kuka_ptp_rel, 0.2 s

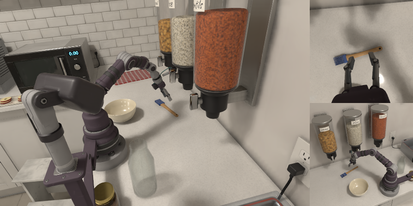R joints -29 55 28 70 38 28 1, 324 234 90, 38 11 -92, 25 -97 -1, 40. Camera 120 -591 542, 14 86 -50, 97 -21 -8

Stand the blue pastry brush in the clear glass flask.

PTP_REL {A1 -6.11, A2 9.29, A3 -4.37, A4 -13.78, A5 -0.70, A6 1.43, A7 -1.63}
